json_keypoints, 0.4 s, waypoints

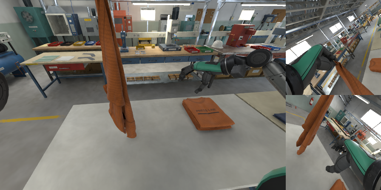R 457 -300 462, 27 20 -94, 77 54 34, 70, tips 15 4 124, 21 90 125, 4 89 125, -13 90 122, -27 91 109. L 577 29 799, 36 -54 -77, -43 63 -64, 0, tips 11 -43 123, 23 -50 126, 4 -48 126, -13 -47 122, -28 -49 110. Base. Head -11 36. Camera 87 -17 711, 79 -16 -59, -20 -98 0
{"right": {"points": [424.2, -323.7, 575.2, 422.0, -323.8, 447.0, 491.7, -275.6, 477.5], "thumb": [15.0, 4.4, 124.2], "index": [21.3, 89.6, 125.5], "middle": [4.0, 89.3, 125.3], "ring": [-12.7, 89.8, 121.7], "little": [-27.2, 91.2, 108.5]}, "left": {"points": [533.9, 93.0, 891.1, 572.6, 35.1, 792.9, 581.3, 22.5, 805.8], "thumb": [10.6, -42.6, 123.4], "index": [22.6, -49.9, 125.6], "middle": [4.3, -48.2, 125.9], "ring": [-12.8, -46.7, 121.9], "little": [-28.0, -49.4, 109.6]}, "base": [0.0, 0.0, 0.000], "head": [-0.199, 0.630]}

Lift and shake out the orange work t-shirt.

{"right": {"points": [419.3, -320.5, 572.0, 419.7, -318.8, 443.8, 488.8, -271.0, 476.3], "thumb": [15.0, 4.3, 124.2], "index": [21.3, 89.7, 125.5], "middle": [4.0, 89.0, 125.2], "ring": [-12.7, 90.7, 121.7], "little": [-27.4, 92.0, 108.5]}, "left": {"points": [530.0, 89.1, 893.8, 571.5, 33.4, 795.5, 581.0, 21.1, 808.6], "thumb": [21.1, -83.9, 96.7], "index": [17.0, -23.1, 110.6], "middle": [5.2, -34.1, 117.4], "ring": [-12.8, -46.6, 121.9]}}
